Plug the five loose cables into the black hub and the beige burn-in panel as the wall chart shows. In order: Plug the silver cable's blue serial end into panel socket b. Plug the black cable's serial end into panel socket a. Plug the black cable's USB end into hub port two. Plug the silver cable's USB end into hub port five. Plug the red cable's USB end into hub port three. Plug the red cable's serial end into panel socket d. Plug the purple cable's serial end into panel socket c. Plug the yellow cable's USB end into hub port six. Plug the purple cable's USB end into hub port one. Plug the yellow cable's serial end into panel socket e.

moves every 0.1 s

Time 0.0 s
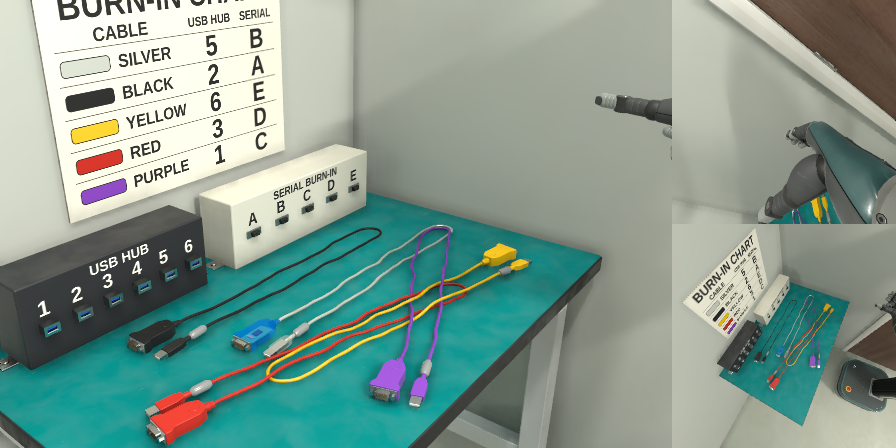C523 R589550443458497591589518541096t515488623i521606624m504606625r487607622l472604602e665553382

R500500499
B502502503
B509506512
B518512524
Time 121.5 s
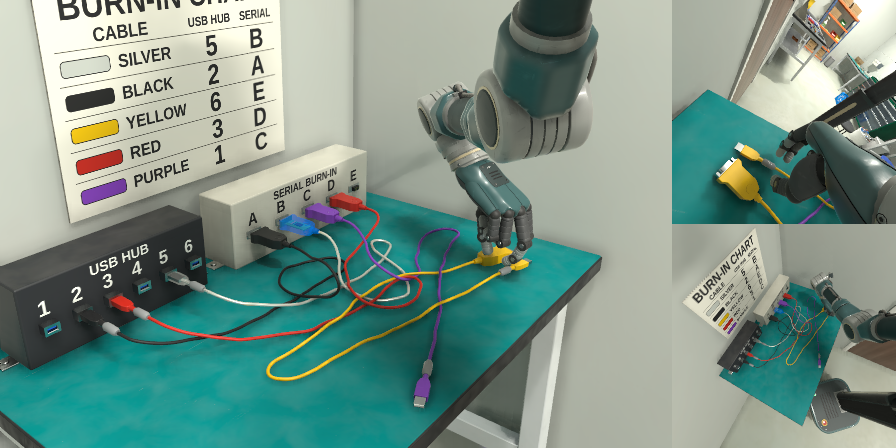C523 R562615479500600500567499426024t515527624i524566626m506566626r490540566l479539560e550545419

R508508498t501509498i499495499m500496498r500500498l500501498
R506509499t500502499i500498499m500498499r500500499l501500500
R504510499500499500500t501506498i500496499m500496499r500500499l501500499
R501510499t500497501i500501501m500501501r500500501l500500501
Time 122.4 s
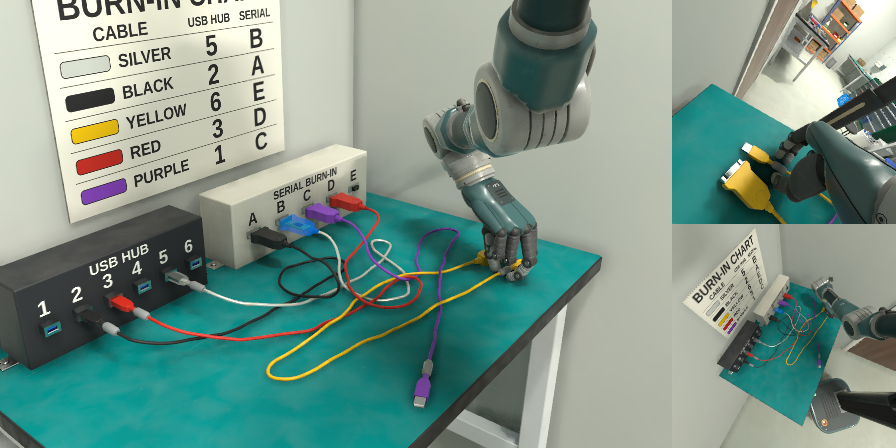C523 R565622479501600499568499427020t515529624i523564626m506565625r490540566l478539560e550544421

Rt500505500i500494500m500495500
R500502499i500494500m500495500
Rt500504500i500492499m500495500
R499502499t500499500i500492499m500495500
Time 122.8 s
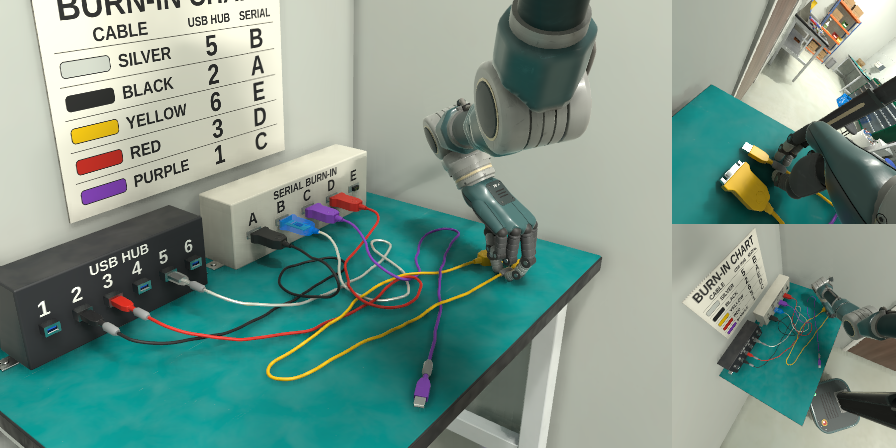C523 R565622479501600499568499427012t515533624i524561626m507560626r490540566l478539560e550544421

Ri500492499m500500499
Rt500505499i499497499m500498499
Rt501514496i499496498m499496498r500500498l501500498
Rt502519494i498493497m499492497r500500497
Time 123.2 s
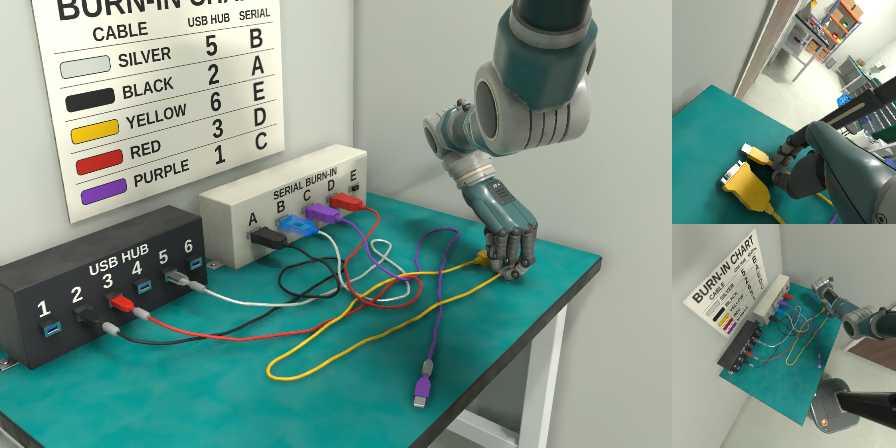C523 R565622479501600499568499427010t515533624i524558626m506558625r490540565l479539559e550544421

Rt502518494i498491496m499491496r500500497l501500497
Ri498490496r500500497
R499501498r500500497l501500497
R499496498r500500497
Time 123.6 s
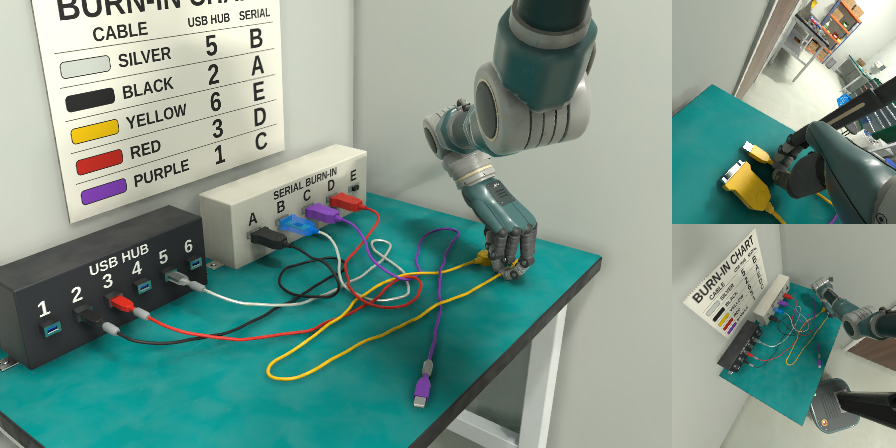C523 R565622479501600499568499427008t515534624i524558626m506558625r490540562l479539556e550544421

R498490498r500500497l500500498
R491482496501495500500r500501497l500500498
R481477492501489500500
R468475488501483500500r500501498l500501498
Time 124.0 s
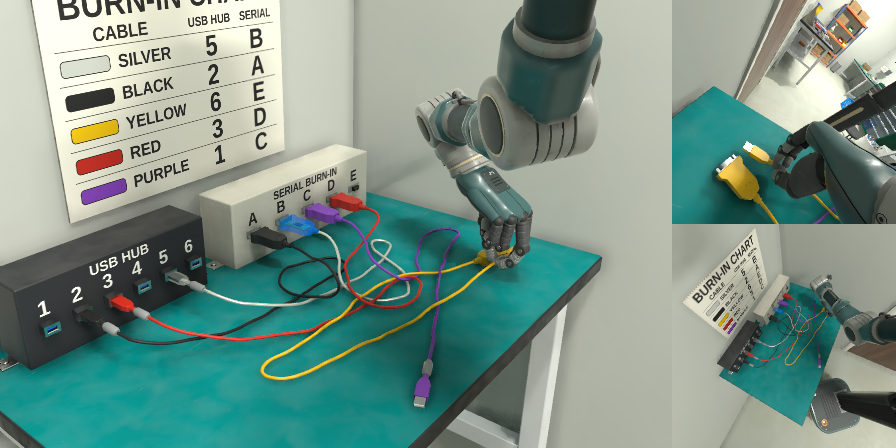C523 R561615478500600500573500432008t515534624i524557625m506558625r491541558l479539553e551547415

R458476485501477500500e498511475
R452478483501474500500e499510476
R451481482501473500500r499501499l500501499e491509477
R450486483501474500500e486508479
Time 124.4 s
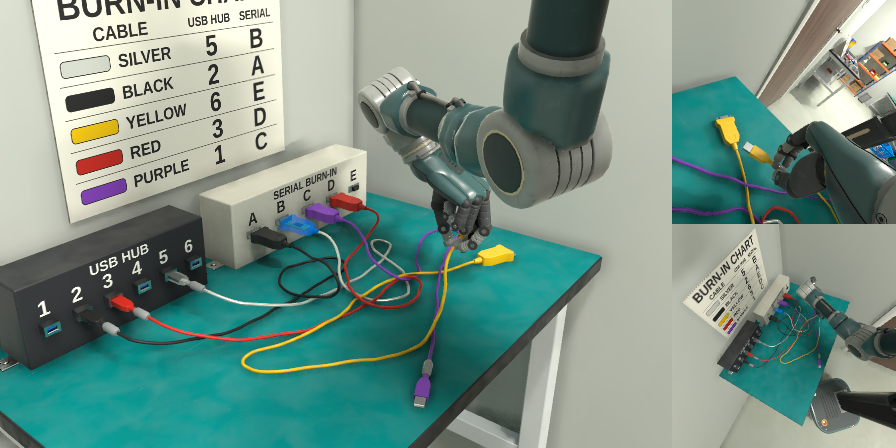C523 R542606472500600502592501462008t515534624i524557625m506558625r490542557l479541552e549552404

R448492483502475500500
R448498483502475499500
R448500482501475500500
R449501482501475500500
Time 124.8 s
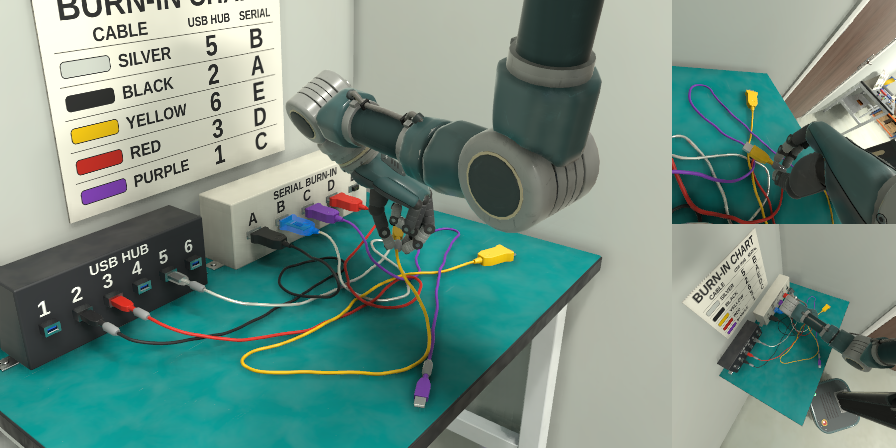C523 R520604465500600504600500498008t515534624i524557625m506558625r490542556l478541551e544554397

R449501482501476500500e491500496
R448500483501476500500
R449500484501475500500
R449501482501475501500
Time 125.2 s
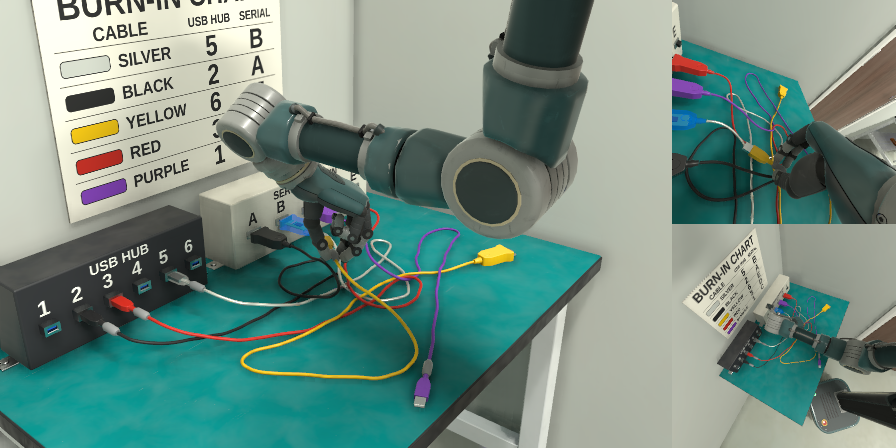C523 R498605458499600505594499534008t515534624i524557625m506558625r490542556l478541551e540554396

R449501482501476501500
R451503484501476501500
R455506488501476500500e487498506
R464512495501478500500e490497509
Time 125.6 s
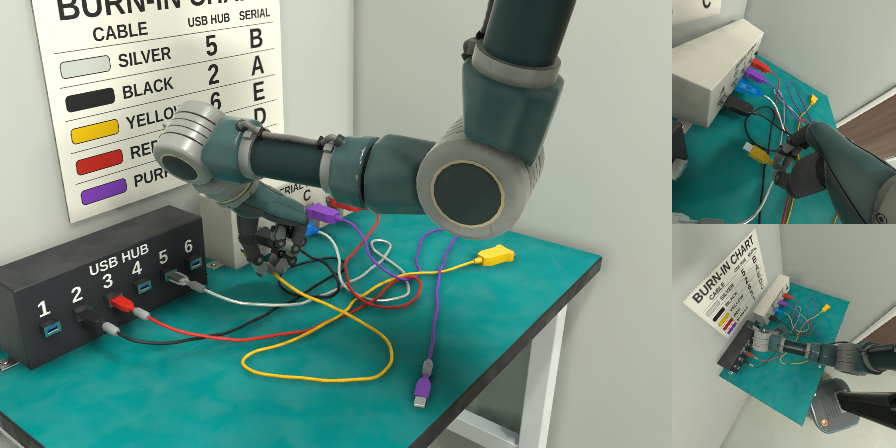C523 R476606452497600506576499565008t515534624i524557625m506558625r490542556l478541551e533554396

R473515502501482501500e492497509
R482511505501489501500e492497507
R490505504
R496500502500499501500
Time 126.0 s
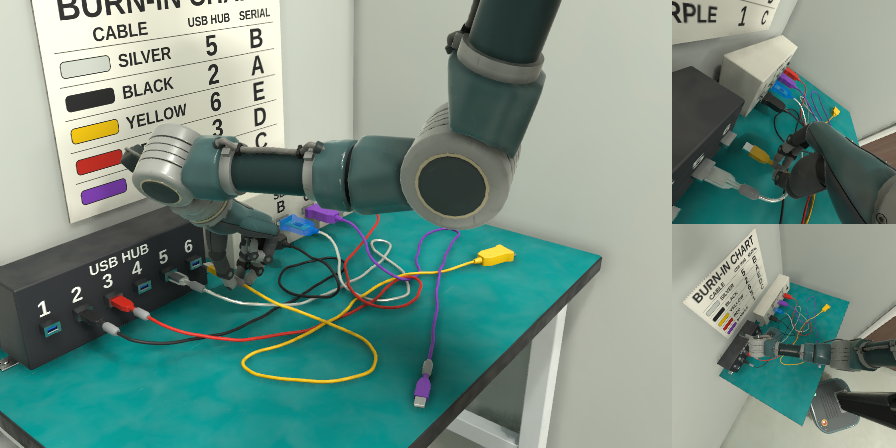C523 R467611453496600506564498577008t515534624i524557625m506558625r490542556l478541551e530553398

R500499501
hold
hold
R501499499
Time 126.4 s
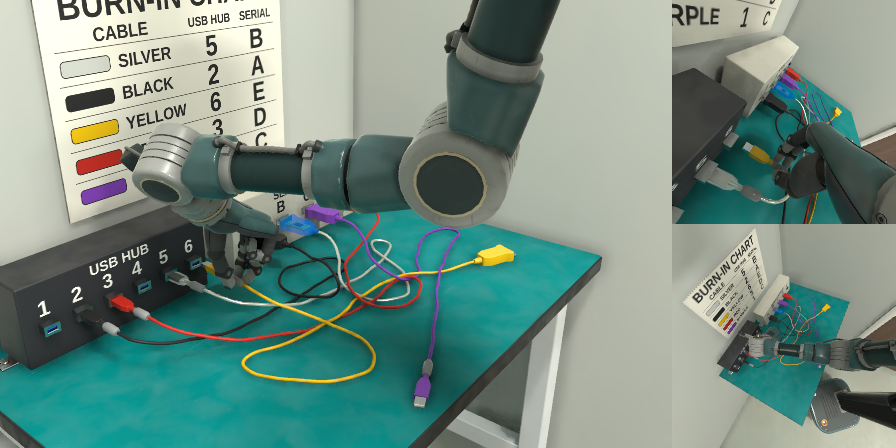C523 R467611454495600506564499577008t515534624i524557625m506558625r490542556l478541551e530552399

hold
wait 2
R499499499502499496500
R496499500504499493500
R495499500504499491500
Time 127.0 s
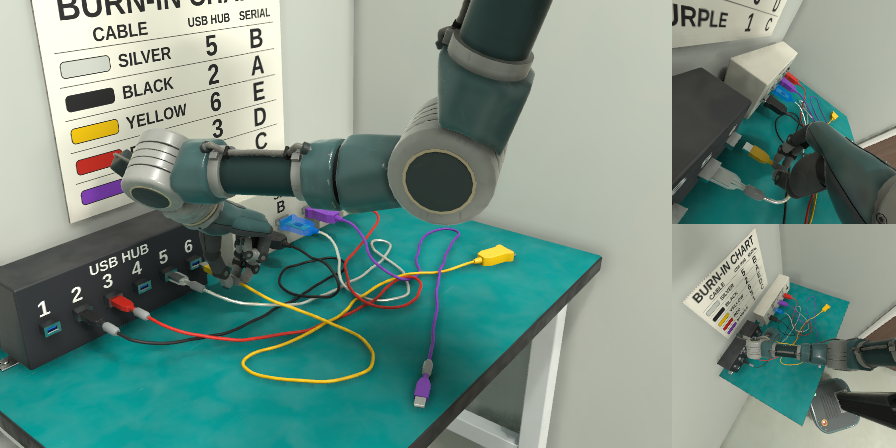C523 R466611454500600509563493578008t515534624i524557625m506558625r490542556l478541551e527552399

R496499500504499492500
R497499500503500495500
R499499500501500498500
R500499500
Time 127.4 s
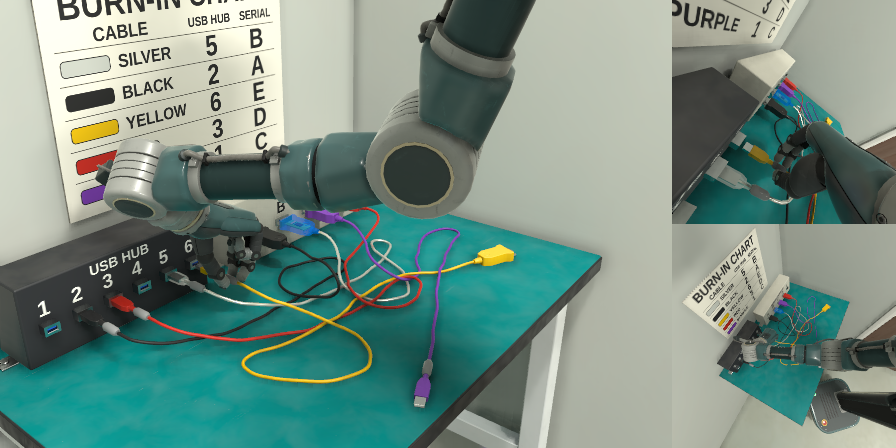C523 R465611454508599512561485578008t515534624i524557625m506558625r490542556l478541551e522550400

R500499500
Rt501517494i498492497r500501499l500501500
hold
hold
hold
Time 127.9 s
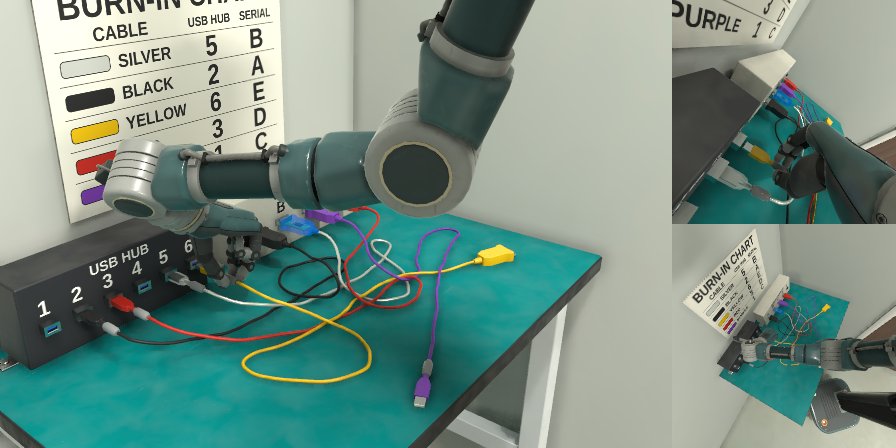C523 R464611455508599512561486578008t515534624i523558625m506558625r490543556l478542551e522550400

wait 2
R500498500
R499498500t501517494m500491495
R499499501
R499499501
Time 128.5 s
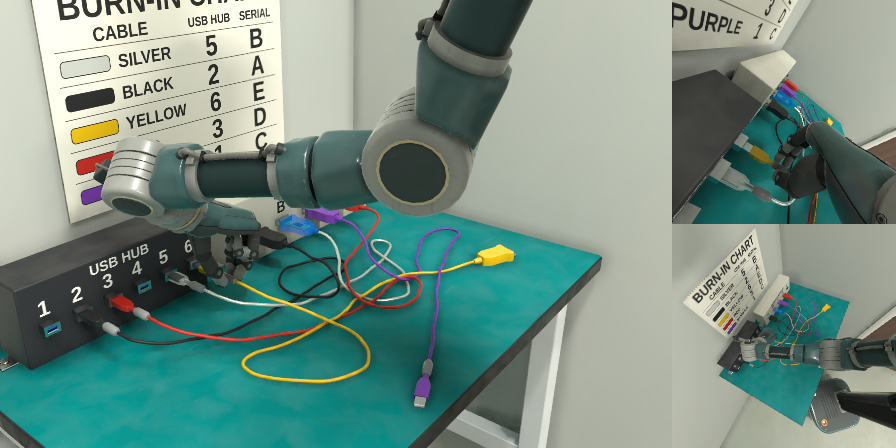C523 R464611455508599512561485578008t515534624i523557625m506557624r490543556l478542551e521550400

hold
R499499500
R498499501
R497499502
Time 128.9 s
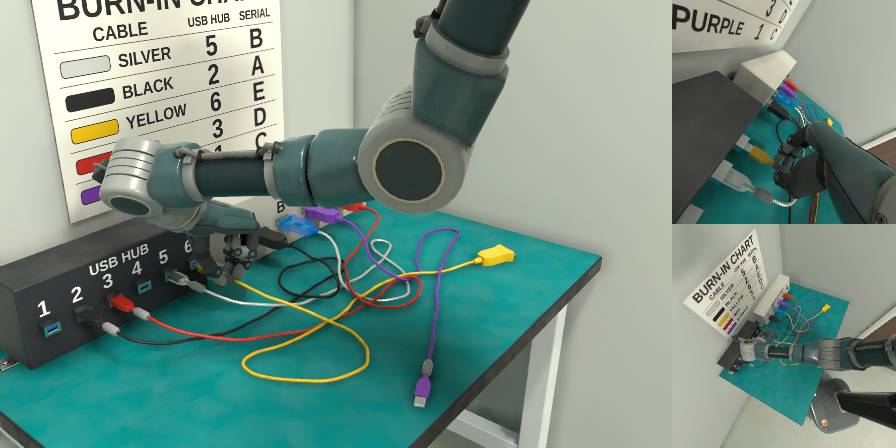C523 R463611455509599512561485578008t514534624i523557625m506557624r490543556l478542551e520550400

R496499503
hold
hold
hold
R500498499
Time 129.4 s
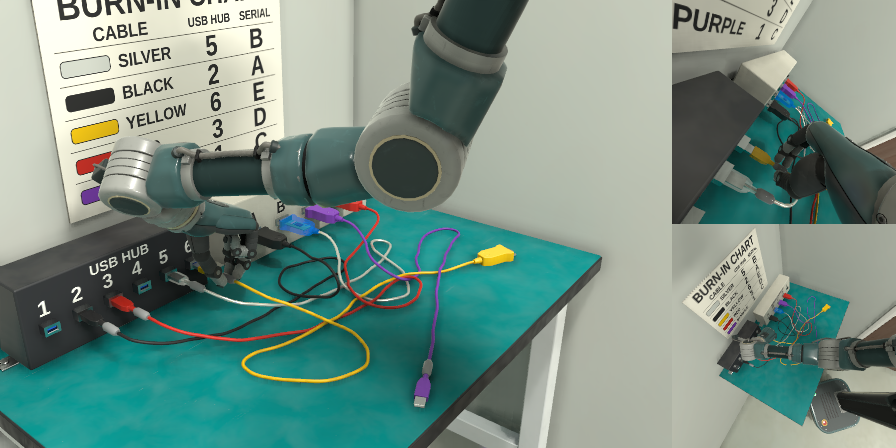C523 R463611456509599512561485578008t513534624i523557625m506557624r490543556l478542551e519549401

R503498497
R504498497
R504499497
R503498497
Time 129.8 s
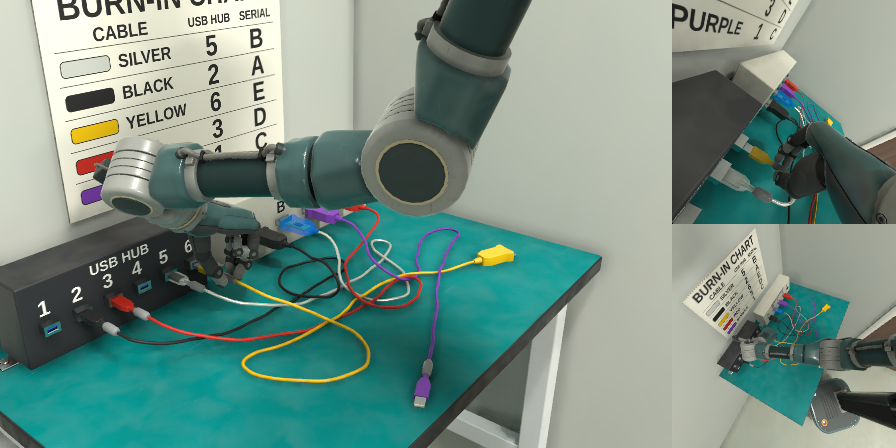C523 R464611455508599512561486578008t514534624i523557625m506557624r490543556l478542551e521550400

hold
R501498499
R500499500t503518494i499493498m499492497
R499499500
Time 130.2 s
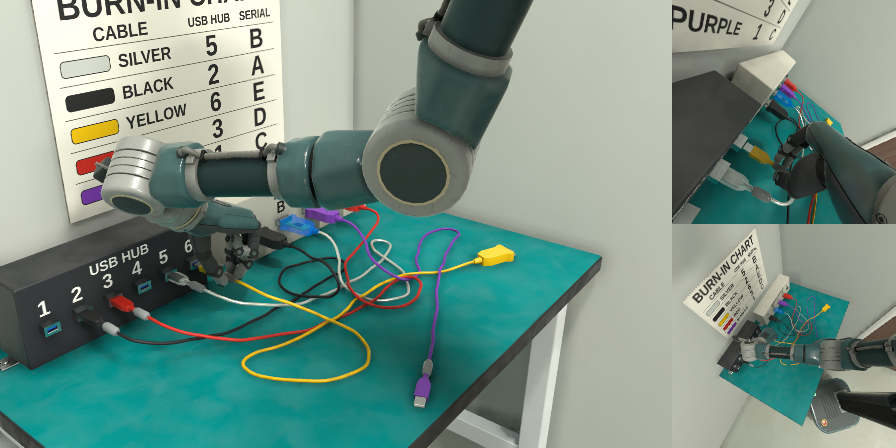C523 R464610455508599512561486578008t514534624i523558626m506557625r490543556l478542551e521550400

R499499501
R498499501
R498499501
R498498501
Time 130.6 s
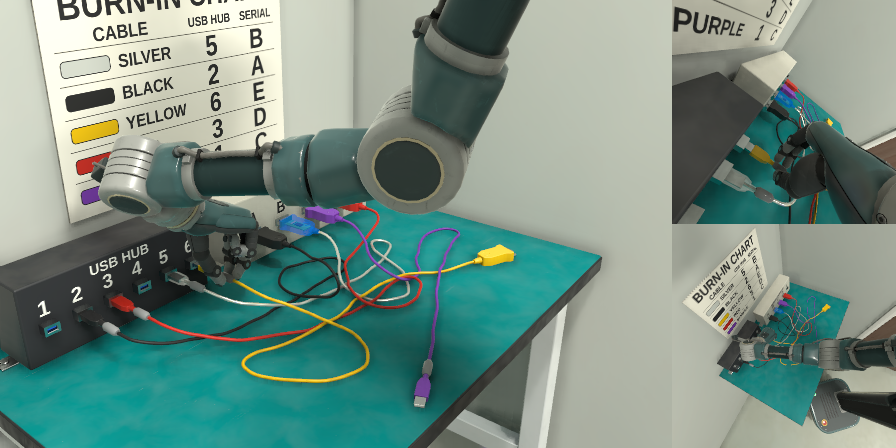C523 R463610455508599512561486578008t514534624i523558626m506557625r490543556l478542551e520550400

R497498502
R497499502
hold
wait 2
R499498501
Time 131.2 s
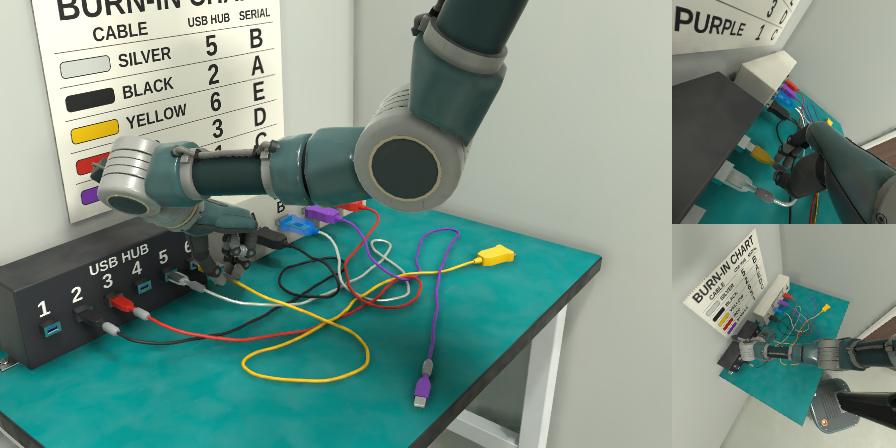C523 R463611456509599512561485578008t514534624i523558626m506557625r490543556l478542551e519549401

R501498499
R504498497
R507498495
R508499494
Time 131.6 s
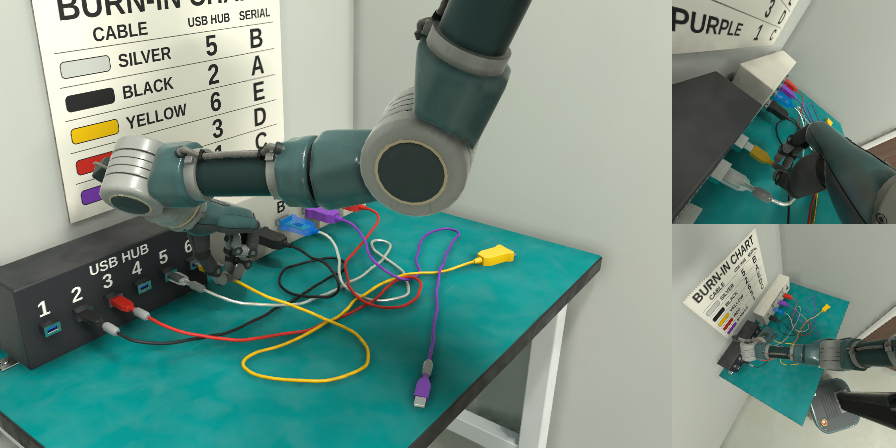C523 R464610455508599512561486578008t515534624i523558626m506557625r490543556l478542551e522550400

R506499495
R504499497
hold
hold
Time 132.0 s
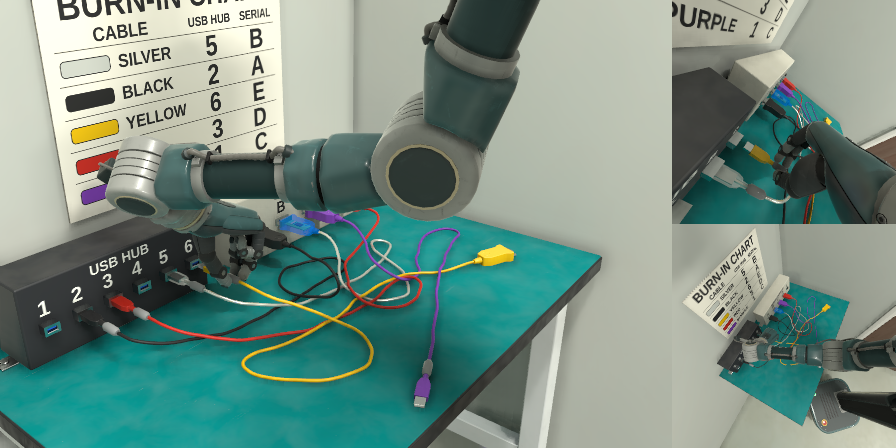C523 R465610454508599512561486578008t515534624i523558626m506557625r490543556l478542551e523551399

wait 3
R500499499500499500500
R499499500500498501500
R499499501500498501500
R499500501500498501500
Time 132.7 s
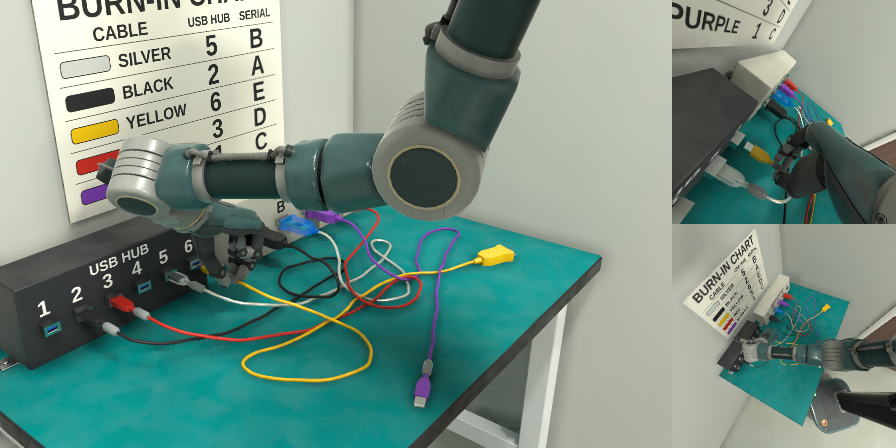C523 R465610454507599512560486579008t515534624i523558626m506557625r490543556l478542551e524551399

hold
R500499500
R500499500500500500500
R500499500
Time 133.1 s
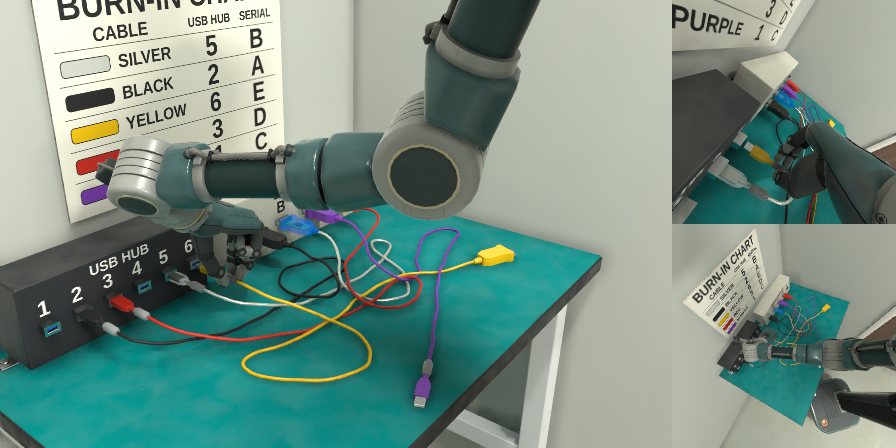C523 R464610455507599512559486580008t515534624i523558626m506557625r490543556l478542551e524551400

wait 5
R501499500
hold
R500499500
R499499500
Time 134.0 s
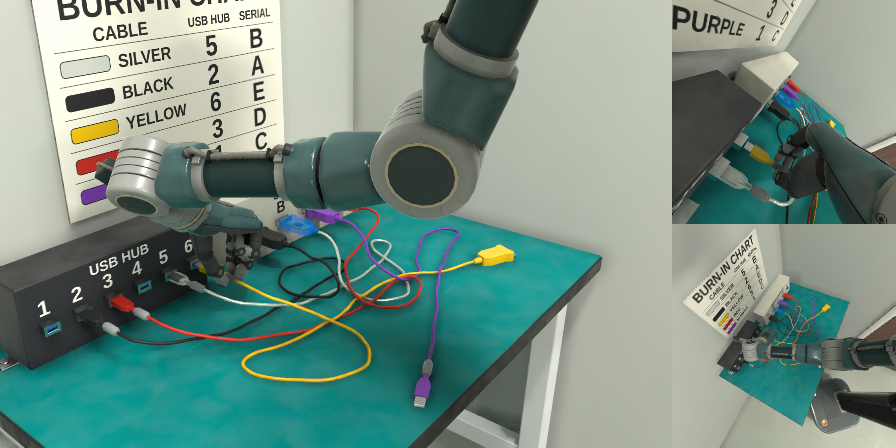C523 R464610455507599512559486580008t515534624i523558626m506557625r490543556l478542551e523551400

R499499501
R499499501
R499499501
R498499501
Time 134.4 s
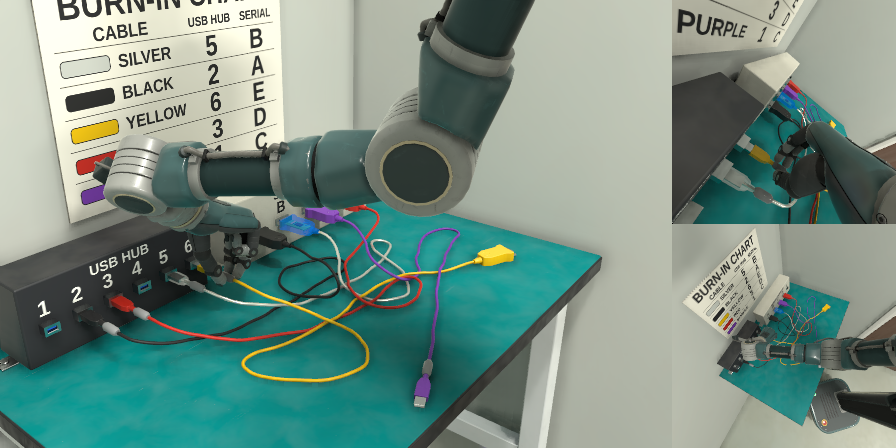C523 R463611456507599512559486580008t514534624i523558626m506557625r490543556l478542551e522550400

R498499501
R497498502
hold
hold
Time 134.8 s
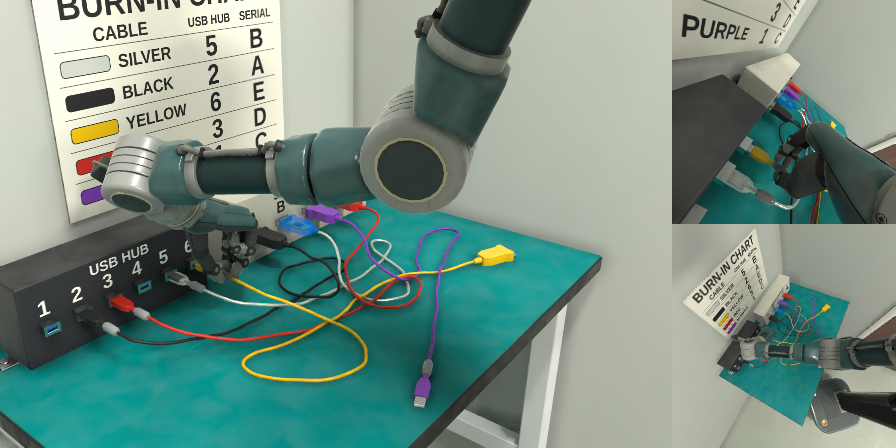C523 R462610456507599512559486580008t514534624i523558626m506557625r490543556l478542551e521550401

hold
Rt504517494i499492497m500491495
Rt505521492i499490496m500489494
R498499501500500501500t506529487i498486494m499486492
R496499502t505531486
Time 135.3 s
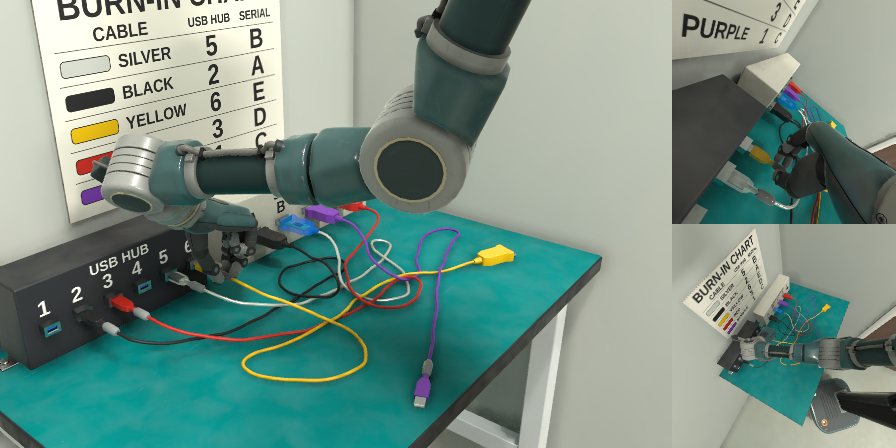C523 R462610456507599512559486580008t515534624i523557625m507557624r490543556l478542551e521550401

R495498503i497486495m499486493
R494497503
R493497504
R492497505
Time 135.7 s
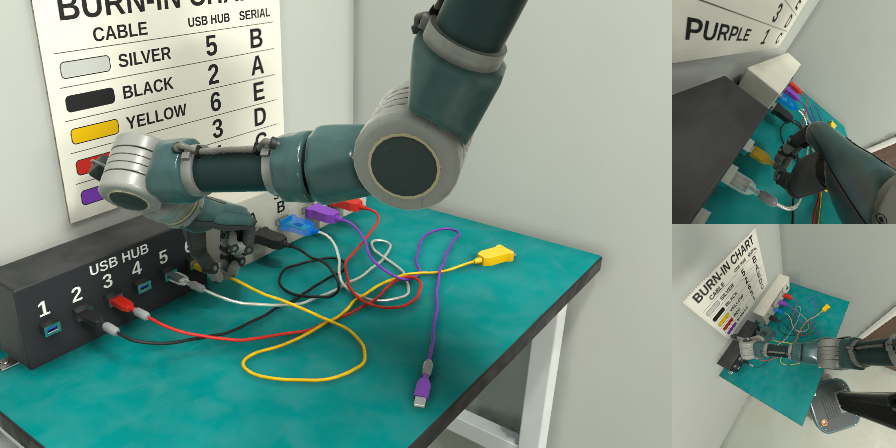C523 R461610457507599511559487579007t513535624i522557626m507557624r490543556l478542551e519549401

R491498505
R492498504
R493497504
Rt508531486i499486494
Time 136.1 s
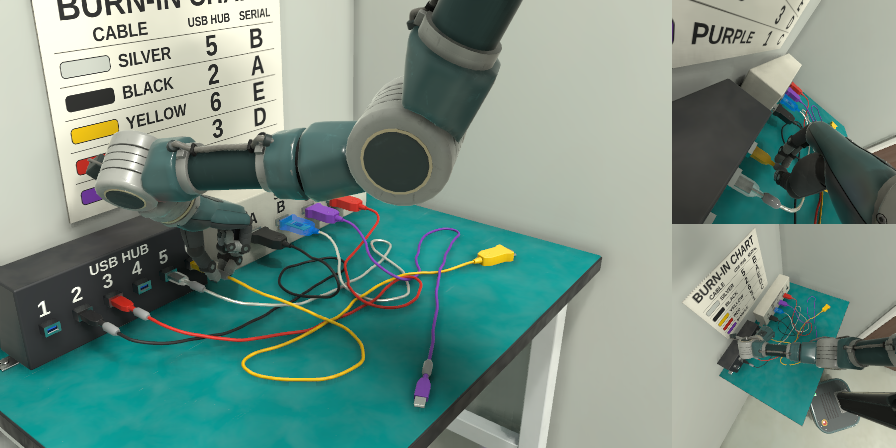C523 R460610458508599511559487579007t513535624i522557626m507556624r490543556l478542551e517548402

hold
Rt506530487i498484493m498487494
Rt504523491i498488495m498490495
R496498501t501508498i499496499m499497499
R500498498t501500500i500501500m501500500
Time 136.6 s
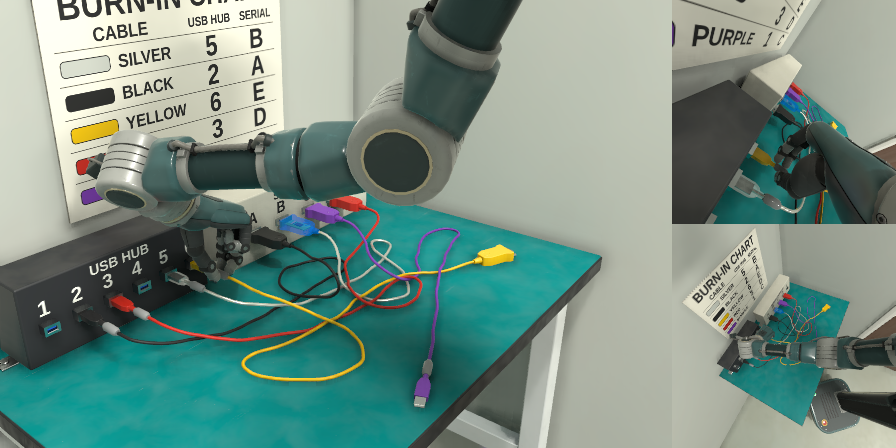C523 R460610458507599511559487579008t511534624i523557626m506556624r490543556l478542551e518548402

R502499496t502499500i500502500m501501500
R503499496t502499500i500502500m501502500
Rt501498500i500502500m500502500
R503498497t501495500i500506500m500505500r500499501l500499501
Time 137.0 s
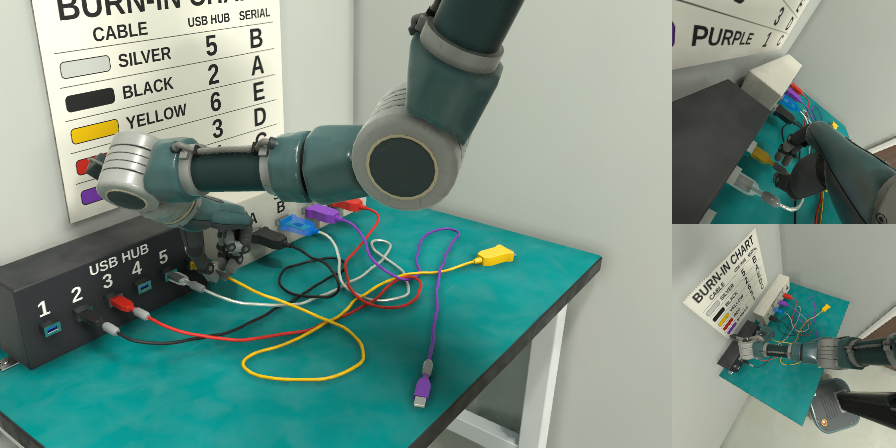C523 R460610457506599512559487580014t513531624i523560626m508560625r490543556l478542551e519549401

R503496497t501493500i500508500m500509500r500499502l500500503
R503493497t501495500m499507500r500500505l500499504
R506486495500499500500r500499504l501498506
R511481492500498501500r500498506l501498504
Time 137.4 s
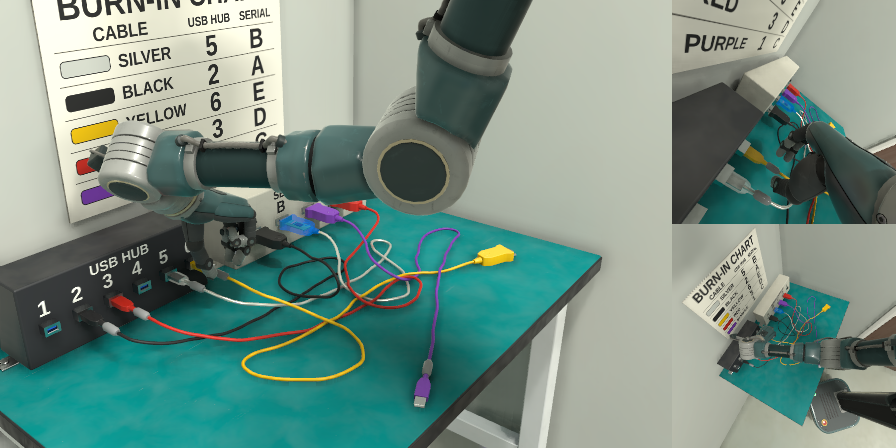C523 R462607456506599512559487580027t514526624i523568626m507567625r490542560l478540556e522550401

R518483489499491504500t501500500l500500502e536508501
R526490487499484506500i500500499r500500504l500500502e554508501
R531495485498478508500r500500502e568505501
R533498484498475510500
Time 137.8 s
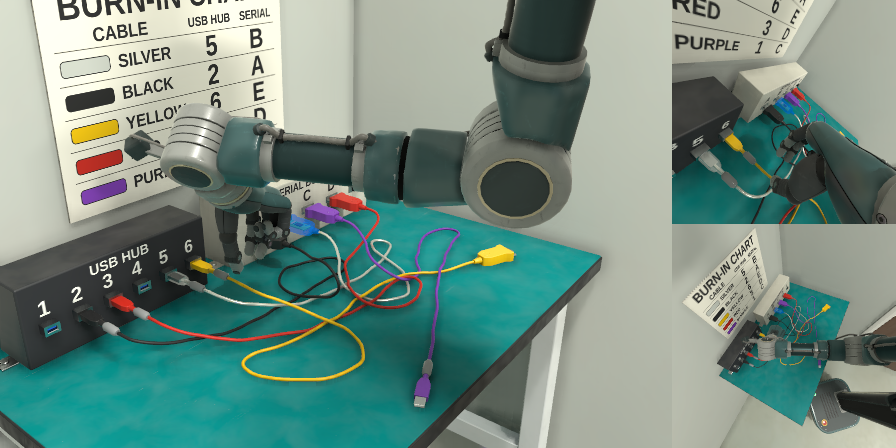C523 R473602450494599509538494592027t515526624i523568625m506568625r490540565l478540559e543553400

R533500484498474510500r500500501l501499501
R533500484498474510500
R532500484498474511500e573475508
R533500485498474511500e570467511
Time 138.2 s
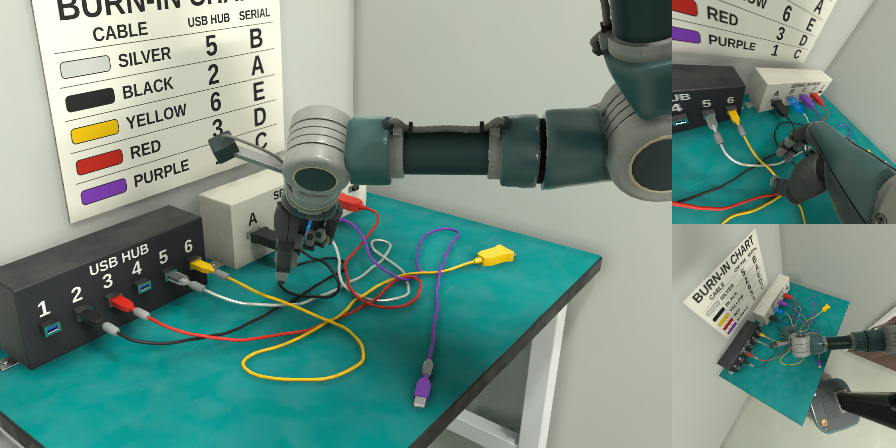C523 R486602443477597501501499600027t515526624i523568625m506568625r490540566l479539560e575547401

R533500485497474511500e564461513
R532500485497474510500e556456515
R531501485499474509500e547455517
R530502485500475507500e537456518
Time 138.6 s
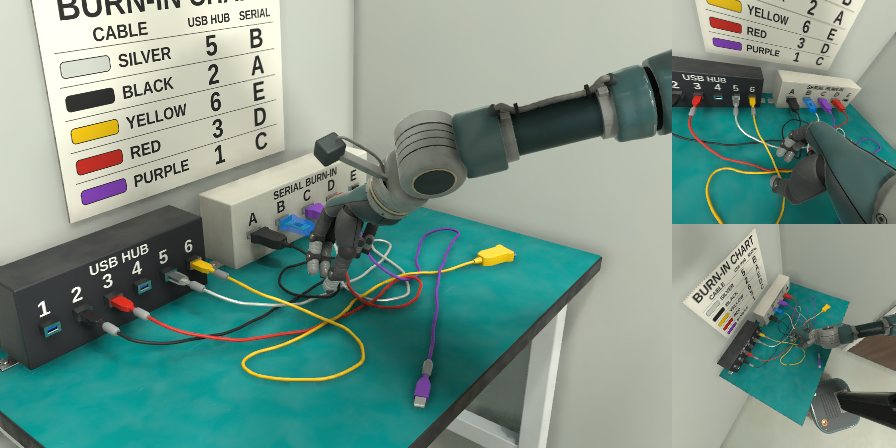C523 R499602437466593487464499593027t515526624i523568625m506568625r490540566l479539560e599530407

R530506484502475501500
R529509484506475496500
R528511483509475493500
R528511483510475492500
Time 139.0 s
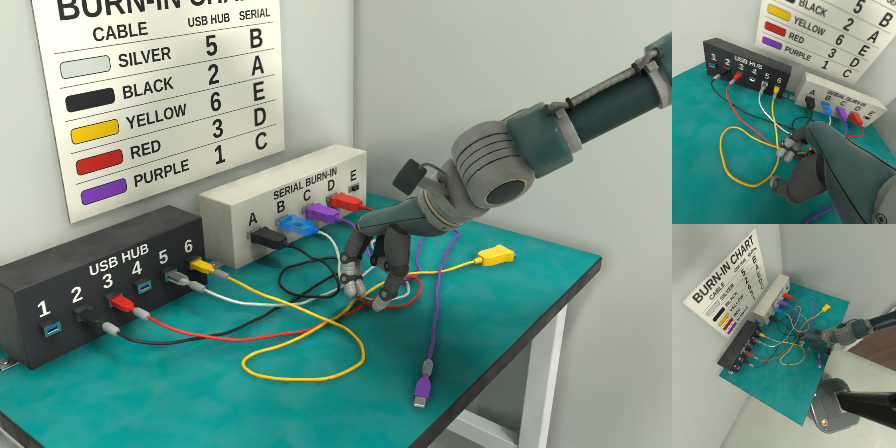C523 R512606430477596486432495574027t515526624i523568625m506568625r490540566l479539560e608516413

R528511483509475492500
R528511483509475492500
R528511483510475491500
R527511482509476492500e504487506
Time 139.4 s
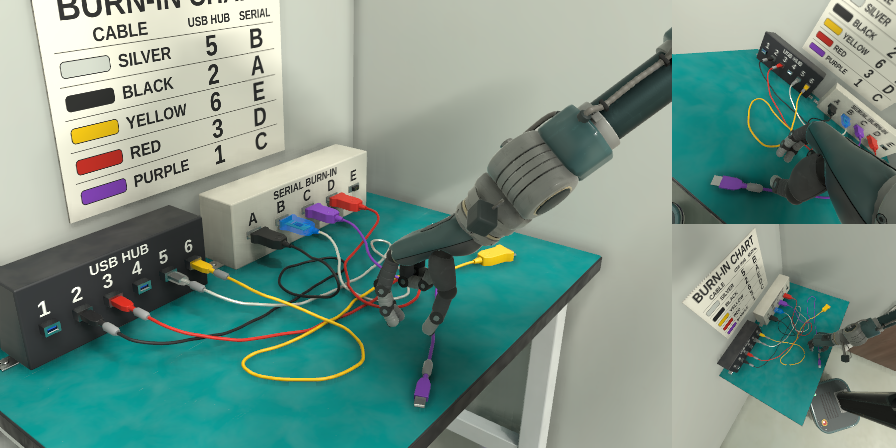C523 R523610424491599493412496548027t515526624i523568625m506568625r490540566l479539560e610508417

R522509485507480493500e507495492
R516506489505486495500e509501483
R508503494503492497500e505502488
Re501500498
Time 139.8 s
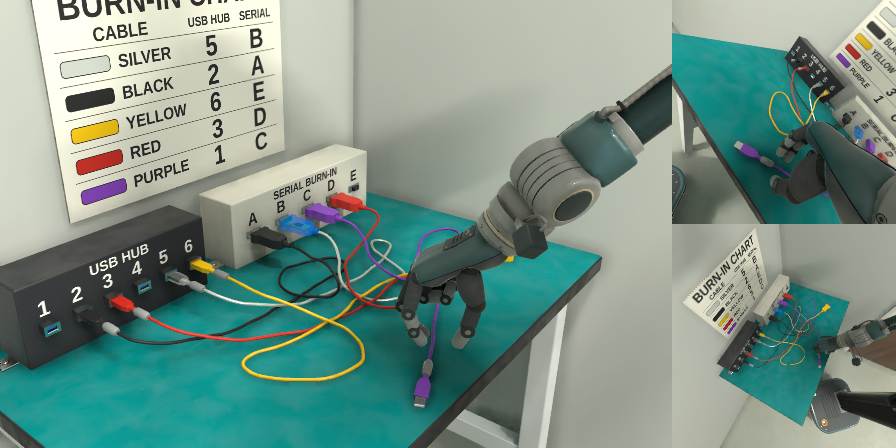C523 R531613420500600500404500526027t515526624i523568625m506568625r490540566l479539560e613507412

hold
R499500500
hold
hold
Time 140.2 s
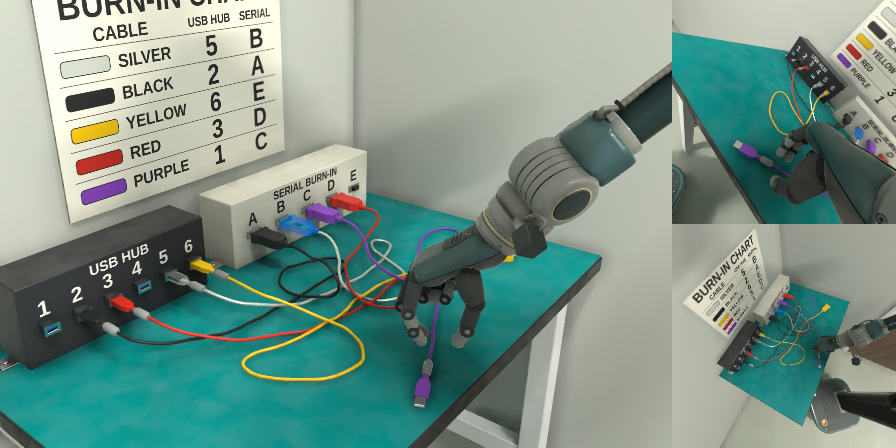C523 R531613420500600500404500526027t515526624i523568625m506568625r490540566l479539560e613507412

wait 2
R498500499
hold
R498500499
hold
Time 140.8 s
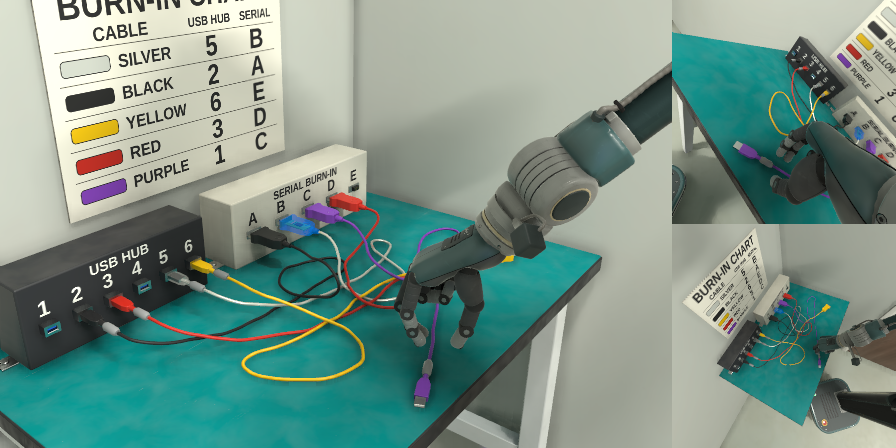C523 R531613420500600500404500526027t515526624i523568625m506568625r490540566l479539560e613507412

hold
hold
R496504498t500501500
R493508496501499500500t501508498i500498499m500497499r500500499l500500499
R491511495t500502500i500499500m500498500r500500499
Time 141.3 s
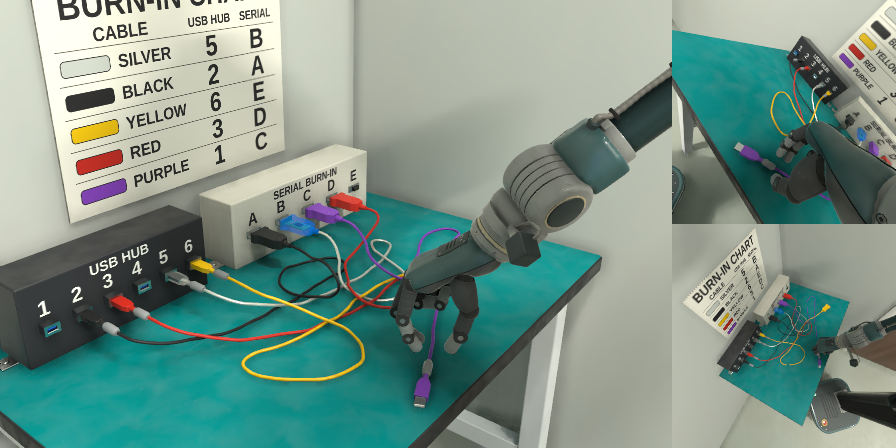C523 R529615419500600501403500526022t516530624i523567624m506566624r490540566l479539560e612509412

R491513495500498500500t500504499
R494513497t501512497i499495499m500495498r500500498l500501498
R498512498t500499501i500498501m500499501r500500501l500500501
R500510499t500504500i500498500m500497500r500501500l501500500
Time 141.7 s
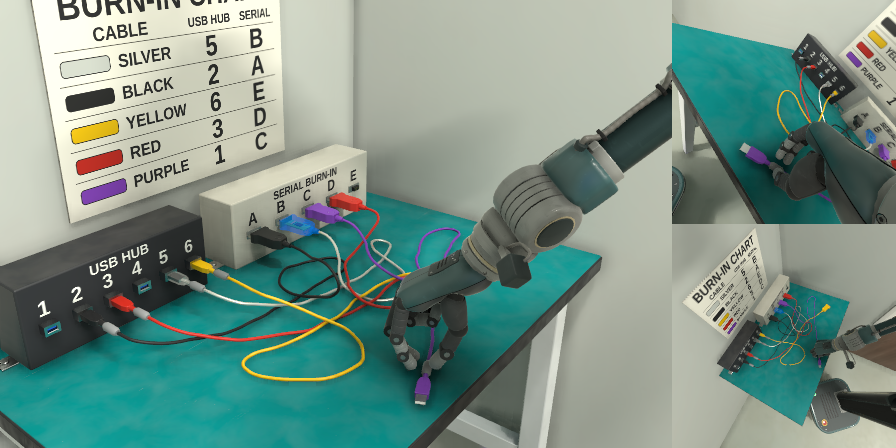C523 R527621418500600500403500524015t516533623i523564625m507563625r490540565l478539559e610514412

R500507499t499492502i501501501m500502501r500500502l500500501
Rt499494501r500500501
hold
hold
